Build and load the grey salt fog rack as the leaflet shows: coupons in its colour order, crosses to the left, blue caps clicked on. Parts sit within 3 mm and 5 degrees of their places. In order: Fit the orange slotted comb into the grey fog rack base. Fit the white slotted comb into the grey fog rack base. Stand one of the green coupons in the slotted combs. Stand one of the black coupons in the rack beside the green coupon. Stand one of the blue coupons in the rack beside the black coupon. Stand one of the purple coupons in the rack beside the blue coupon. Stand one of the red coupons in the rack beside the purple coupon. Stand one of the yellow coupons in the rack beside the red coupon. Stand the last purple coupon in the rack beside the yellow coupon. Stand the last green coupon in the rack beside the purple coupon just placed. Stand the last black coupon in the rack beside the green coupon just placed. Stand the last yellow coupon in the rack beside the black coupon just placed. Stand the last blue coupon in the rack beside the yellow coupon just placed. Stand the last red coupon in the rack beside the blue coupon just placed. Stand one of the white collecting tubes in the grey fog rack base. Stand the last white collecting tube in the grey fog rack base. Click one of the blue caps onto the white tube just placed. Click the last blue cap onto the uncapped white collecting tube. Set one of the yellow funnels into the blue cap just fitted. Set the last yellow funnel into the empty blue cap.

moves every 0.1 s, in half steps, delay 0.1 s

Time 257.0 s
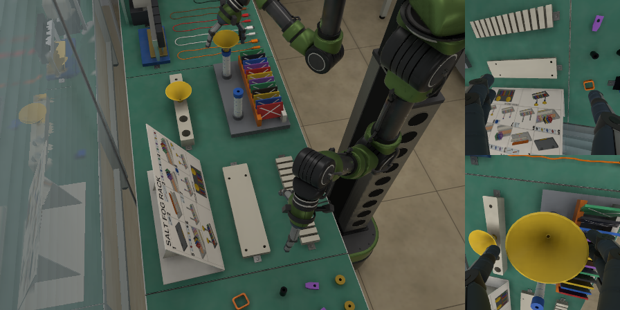C556 R492772563486599493590516540121t500430645i512569646m488569646e577750521 L535760373484596523499523403126t500575645i512426647m488426647e601751421

R509466504
R511442504
R512422502502500502500
R488420486502494502500
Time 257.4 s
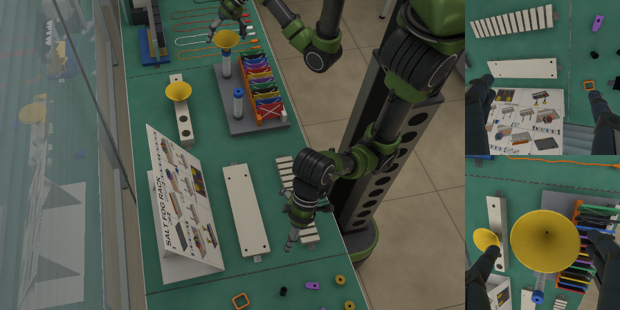C556 R493766564485599493590516540122t500430645i512569646m488569647e576750522 L535760373484596523499523403126t500575645i512426647m488426647e601751421

R453426457499484504500
R415448432499476504500
R393472416497470504500
R384496410498470502500
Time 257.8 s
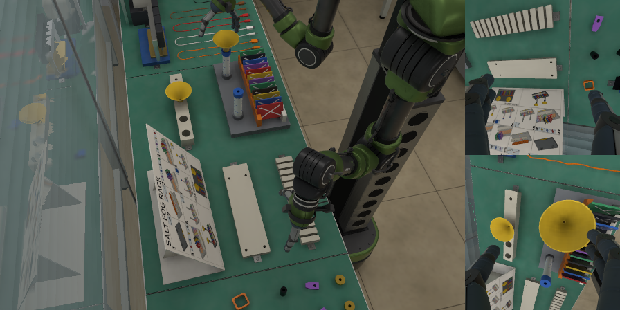C556 R484754556484598493586518549122t500430645i512569646m488569647e569751528 L535760373484596523499523403126t500575645i512426647m488426647e601751421

R383514408498468502500
R387534408497470504500
R392556413497472504500
R406582424498474502500
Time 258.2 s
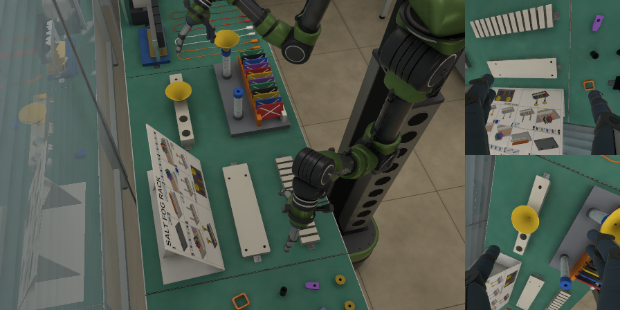C556 R463757540485598489575518564122t500430645i512569646m488569647e556749532 L535760373484596523499523403126t500575645i512426647m488426647e601751421

R422608437500476500500
R441626453500478498500
R459638468502480498500
R477628482502486498500
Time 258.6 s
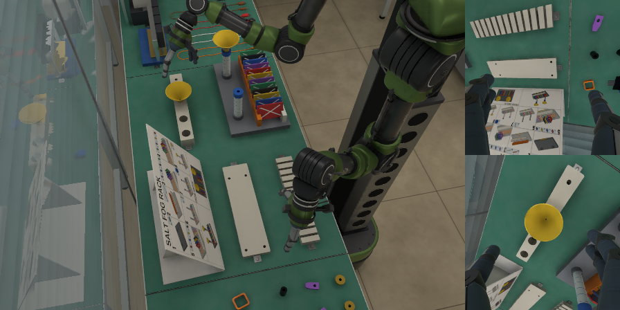C556 R450776530489598487565517574122t500430645i512569646m488569647e549748531 L535760373484596523499523403126t500575645i512426647m488426647e601751421

R491606492502490498500
R500570498
R502536498
hold
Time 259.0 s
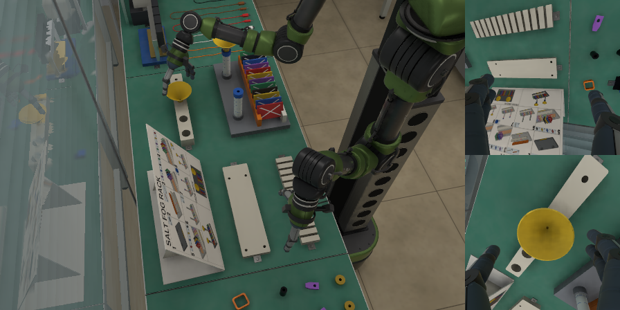C556 R447793528491599487561516578122t500430645i512569646m488569647e548747531 L535760373484596523499523403126t500575645i512426647m488426647e601751421

hold
hold
R502504500t500501500i500499500m500499500
R498522498t500510500i500490500m500491500
R497542495t500513500i500488500m500488500
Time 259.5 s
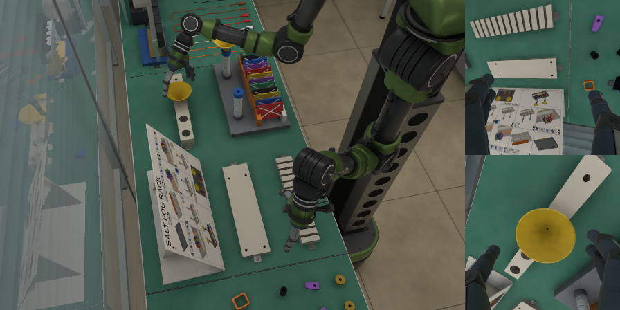C556 R447794528490599488561516578121t500430645i512569646m488569647e548747531 L535760373484596523499523403126t500575645i512426647m488426647e601751421

R495548493t500512500i500488500m500488500
R497542493t500512500i500488500m500489500
R497528495t500503500i500498500m500498500
R498516498t500506500i500496500m500496500
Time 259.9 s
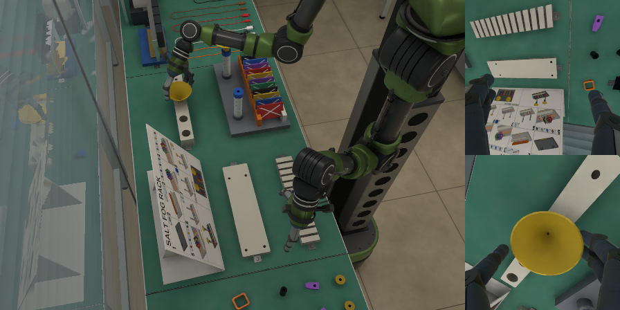C556 R447801527491599487561516578092t500445645i512554647m488555647e547747531 L535760373484596523499523403126t500575645i512426647m488426647e601751421

Rt500501500i500496500m500495500
R502502498t500500501m500495500
Rt500502500i500499500m500499500
Rt500507500i500498500m500499500
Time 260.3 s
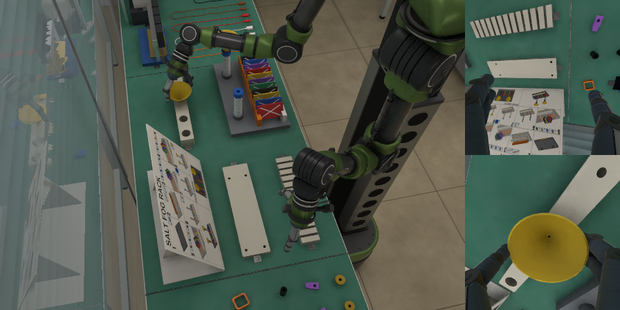C556 R446803527490599488561516578085t500448646i512549647m488550647e547747531 L535760373484596523499523403126t500575645i512426647m488426647e601751421

R502500500t500511499i500496500m500497500
Rt500510500i500495501m500495501
Rt500511500i500492500m500491500
Rt500508500i500494500m500493500
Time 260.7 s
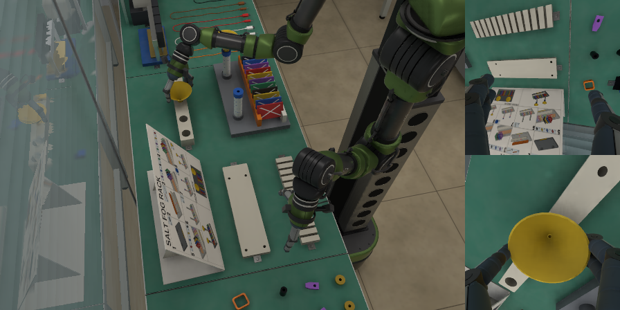C556 R446804526490599488561516578081t500452645i512548647m488550646e547747531 L535760373484596523499523403126t500575645i512426647m488426647e601751421

R502488500t500505500i500496500m500495500
R502468500t500504500i500498500m500498500
R502442500t500504500i500499500
R504420499500498502500t500503501m500499501
R521404494498496502500
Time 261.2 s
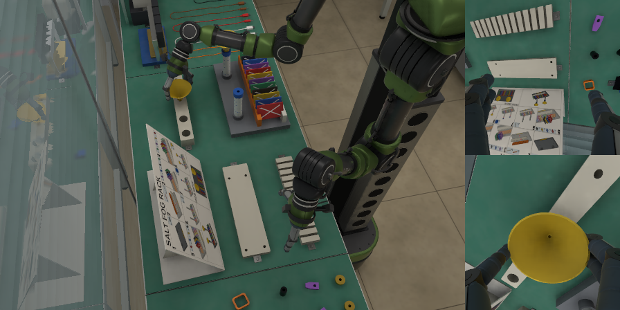C556 R446799527490599487561516578081t500451645i512548646m488550646e547747531 L535760373484596523499523403126t500575645i512426647m488426647e601751421

R549392487496490501500t500503500i500499500
R577390477494484501500t500506500i500497501m500496501
R599394471492480501500t500509499i500494500m500493500
R614404466492478499500t500511499i500492500m500491500
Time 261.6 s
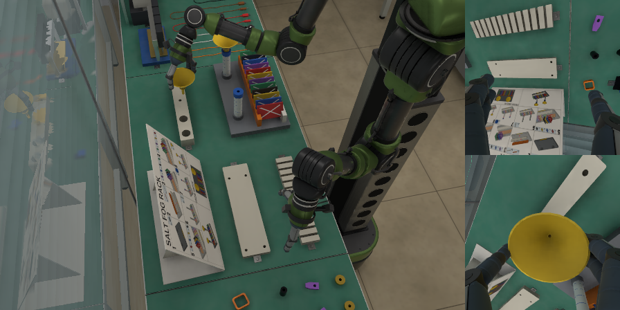C556 R453782525490598485557518580082t500451645i512549646m488551647e551748530 L535760373484596523499523403126t500575645i512426647m488426647e601751421

R623412463492478499500t500510500
R625418462492478499500t500508500i500496500m500495500
R627422462492478499500t500506501i500498501m500497501
R631430461492478497500t500505501i500499501m500498501
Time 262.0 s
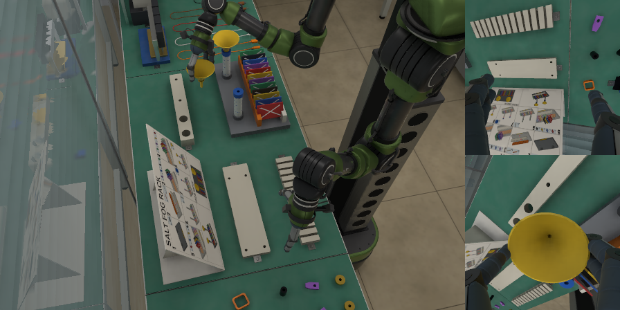C556 R473766518491598480546522586079t500451645i512547646m488549646e563750528 L535760373484596523499523403126t500575645i512426647m488426647e601751421

R635440460494476497500t500504500m500498500
R625466462502476498500m500497500
R601500468513478498500t500507499i500494500m500494500
R567526478516482499500t500510500i500492500m500493501
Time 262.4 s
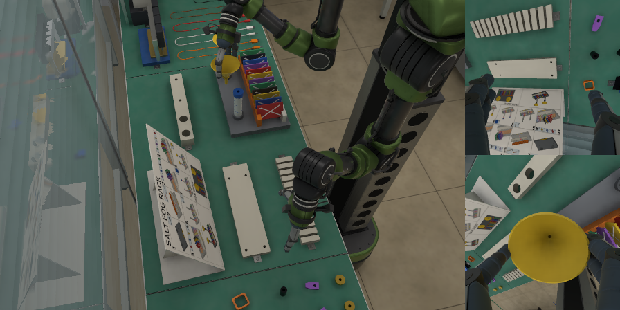C556 R495755512494597477535524591081t500451645i512549647m488550646e576751525 L535760373484596523499523403126t500575645i512426647m488426647e601751421

R537538486514488501500t500508500i500495500m500494500
R515532495t500506500i500497500m500496500
Rt500505500i500498500m500497500
Rt500504501i500499501m500499501
